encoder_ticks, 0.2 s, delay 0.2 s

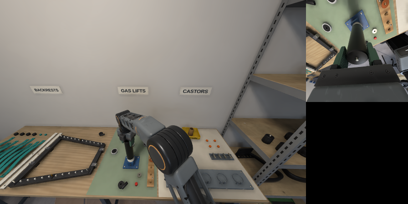R joints -39 33 79 0 67 62, 467 336 233, 0 1 -100, -38 -93 -1, 50. Torso joints 512. Base. Camera 31 169 766, 87 2 -49, 2 -100 0
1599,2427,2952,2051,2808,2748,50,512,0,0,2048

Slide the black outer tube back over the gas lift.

1600,2439,2971,2051,2777,2747,40,512,0,0,2048
